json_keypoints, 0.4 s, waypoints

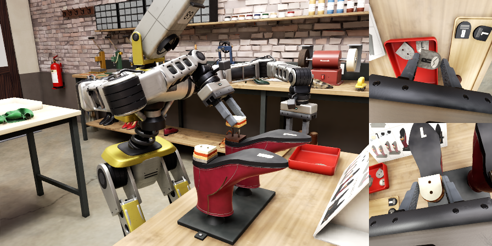R 394 60 236, 64 20 -74, 30 -95 0, 48. L 398 359 115, 0 0 -100, -100 -8 0, 45. Base. Camera 982 -568 462, -77 58 -26, 61 79 -4
{"right": {"points": [317.8, 35.9, 324.9, 383.9, 92.7, 235.7, 404.5, 27.8, 235.6]}, "left": {"points": [397.9, 359.8, 235.4, 365.8, 356.6, 115.3, 430.5, 361.9, 115.4]}, "base": [0.0, 0.0, 0.000]}

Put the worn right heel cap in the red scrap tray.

{"right": {"points": [318.0, 35.7, 325.0, 385.9, 86.4, 235.7, 402.6, 34.2, 235.6]}, "left": {"points": [400.5, 427.0, 192.2, 375.7, 425.1, 72.1, 426.8, 428.0, 72.4]}, "base": [0.1, 0.0, 0.000]}
